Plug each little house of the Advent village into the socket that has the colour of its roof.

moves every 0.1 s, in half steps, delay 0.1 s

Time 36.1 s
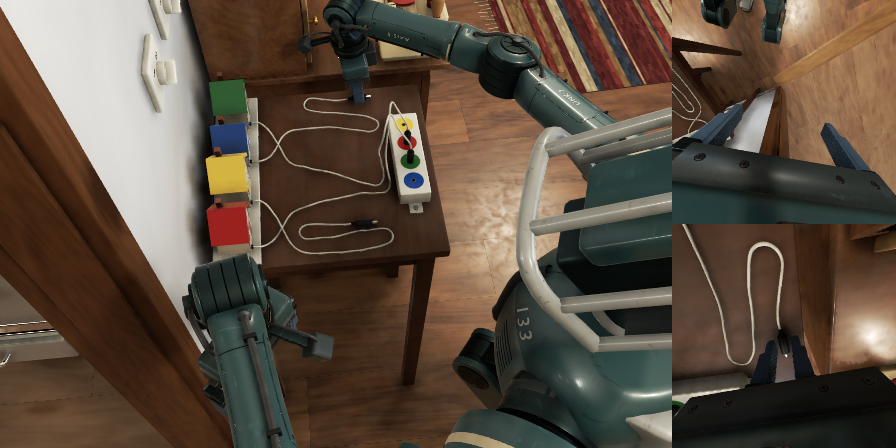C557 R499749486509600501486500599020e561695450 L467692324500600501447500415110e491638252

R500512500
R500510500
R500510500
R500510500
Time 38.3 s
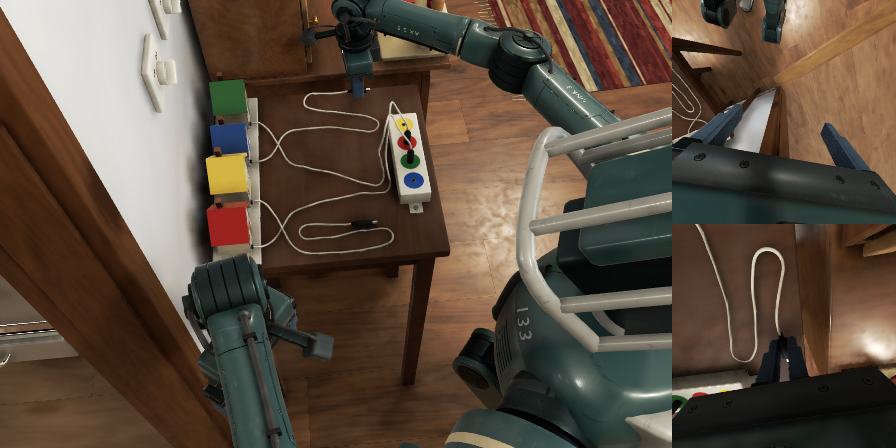C557 R499744486499600499484501599011e567695453 L467692324500600501447501415110e491638252

R502402492488496530500
R501398489490494531500
R503396488490494531500
R507406481490494531500
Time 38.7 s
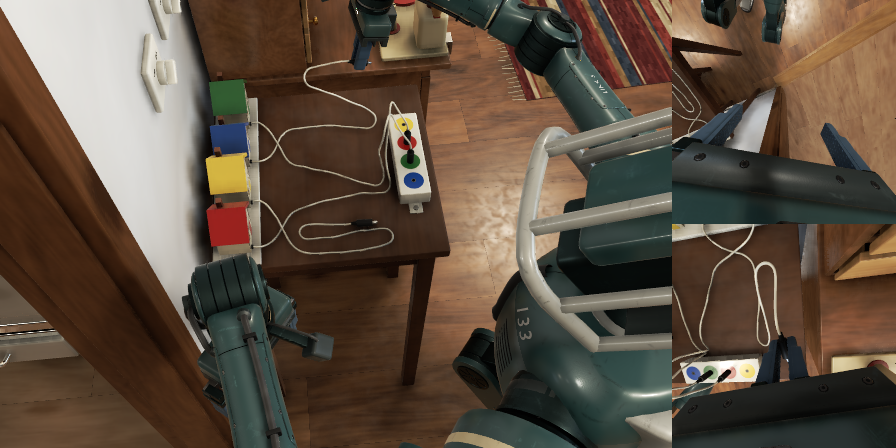C557 R500722484476597491479504598011e577690457 L467692324500600501447501415110e491638252

R513424468490494531500
R522448453491494529500
R532472433492496527500
R539488419490496526500
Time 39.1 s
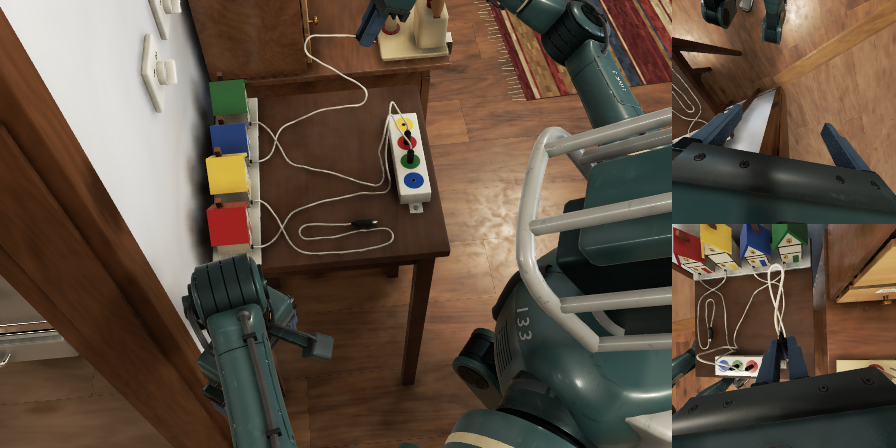C557 R503705477455588483474506596011e590689460 L467692324500600501447501415110e491638252

R543496410490494526500
R544500408491494524500
R544502408491494524500
R545502406491496524500
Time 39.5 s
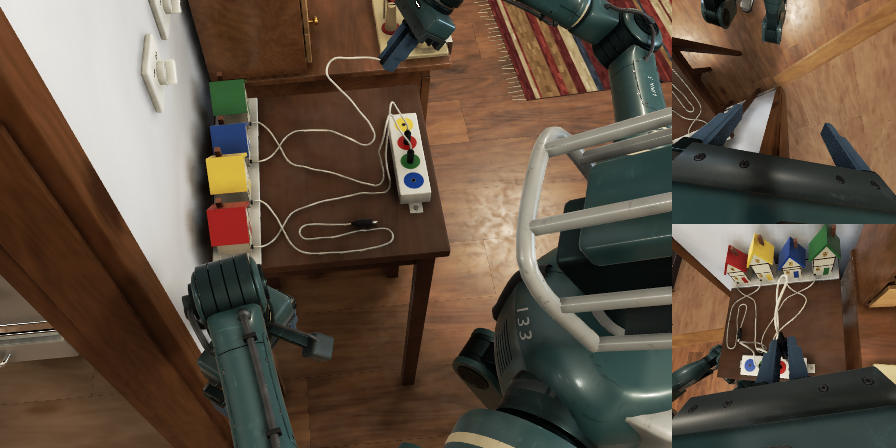C557 R512703458440576476469506595011e612693459 L467692324500600501447501415110e491638252

R547500407491496524500
R542506416490494526500
R535518428491492529500
R525536448491492529500
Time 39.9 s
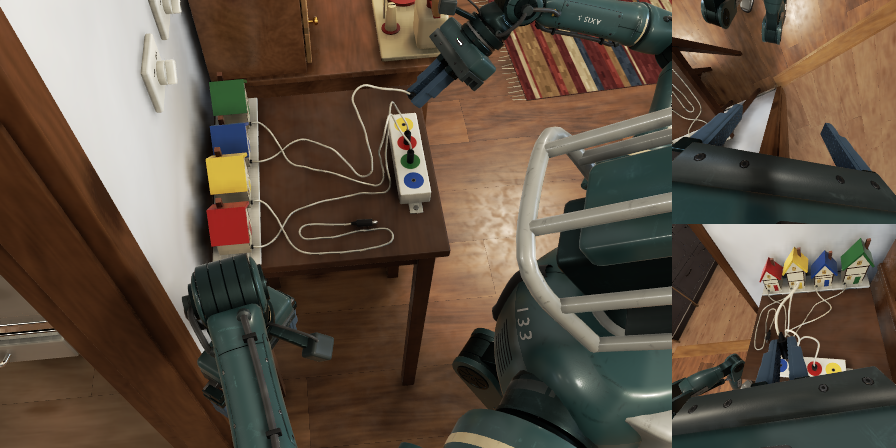C557 R522703438427561469465506594011e635689451 L467692324500600501447501415110e491638252

R514556471490494531500
R507566490489494532500
R504570500491496529500
R500566500492496527500
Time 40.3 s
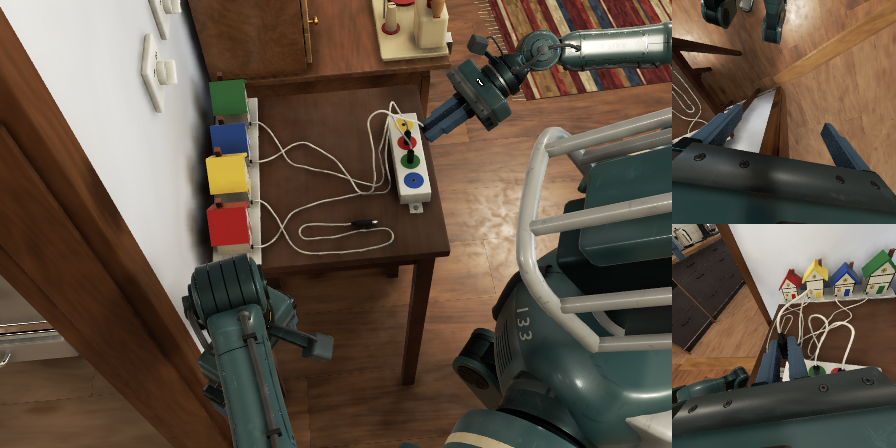C557 R526714430417540461459504591011e646684443 L467692324500600501447501415110e491638252

R495564497492494530500
R489564495492494530500
R484552492492496525500
R480536491495498520500
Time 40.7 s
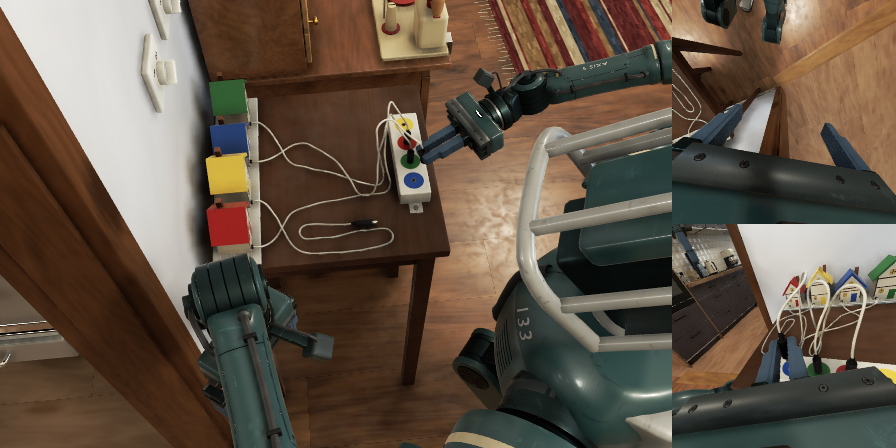C557 R525729429412518456455502589011e642690446 L467692324500600501447501415110e491638252

R486520493498498513500
R495508497
hold
hold
